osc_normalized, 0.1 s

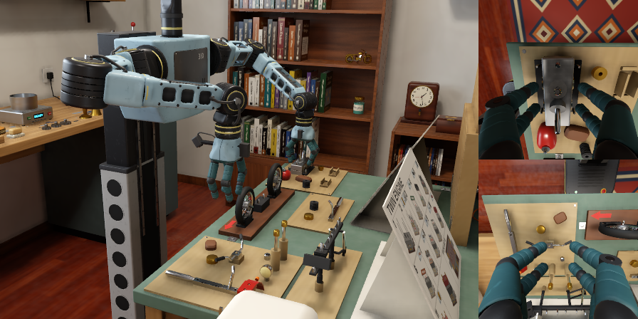R 357 -286 967, 0 0 -100, 1 100 0, 32, tips 19 -24 131, 19 24 131, -19 24 131, -19 -24 131. L 333 422 848, 0 0 -100, 100 0 0, 56, tips 19 36 131, 19 -36 131, -19 -36 131, -19 35 131. Base. Camera 803 -1242 1370, -38 88 -29, 91 40 2

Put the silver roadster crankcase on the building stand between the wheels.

[0.000, 0.000, 0.000, 0.000, 0.000, 0.000, 0.43, 0.000, 0.000, 0.000, 0.000, 0.000, 0.000, 0.000, 0.000, 0.000, 0.000, 0.000, 0.000, -0.003, 0.005, -0.005, 0.000, 0.000, 0.000, -0.01, 0.000, 0.000, 0.000, 0.000, 0.000, 0.000, 0.000, 0.000, 0.000, 0.000, 0.000, 0.000, 0.000, 0.000, 0.000]
